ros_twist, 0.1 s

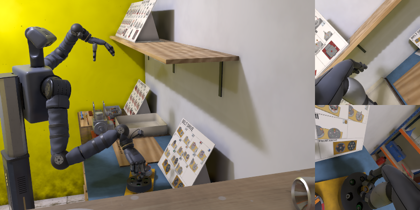R 308 -554 881, 0 0 -100, 9 -100 0, 12, tips 16 33 124, 24 60 125, 7 61 125, -10 43 56, -22 42 51. L 471 70 1373, 25 -5 -97, -85 46 -24, 96, tips 15 12 123, 21 -106 124, 4 -106 125, -13 -107 122, -28 -104 102. Camera -460 -1789 1609, 56 79 -26, 81 -58 -1

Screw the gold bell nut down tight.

right_twist: {linear: {x: 0.006, y: 0.000, z: -0.008}, angular: {x: 0.00, y: 0.00, z: 0.00}}
right_gripper: {position: 0.000}
right_thumb: {thumb_x: 0.000, thumb_y: -0.032, thumb_z: 0.011}
right_index: {index_x: 0.006, index_y: 0.015, index_z: 0.003}
right_middle: {middle_x: 0.003, middle_y: 0.021, middle_z: 0.011}
right_ring: {ring_x: 0.000, ring_y: 0.000, ring_z: 0.000}
right_little: {little_x: 0.000, little_y: 0.000, little_z: 0.000}
left_twist: {linear: {x: 0.000, y: 0.000, z: 0.000}, angular: {x: 0.00, y: 0.00, z: 0.00}}
left_gripper: {position: 0.096}
left_thumb: {thumb_x: 0.000, thumb_y: 0.000, thumb_z: 0.000}
left_index: {index_x: 0.000, index_y: 0.000, index_z: 0.000}
left_middle: {middle_x: 0.000, middle_y: 0.000, middle_z: 0.000}
left_ring: {ring_x: 0.000, ring_y: 0.000, ring_z: 0.000}
left_little: {little_x: 0.000, little_y: 0.000, little_z: 0.000}
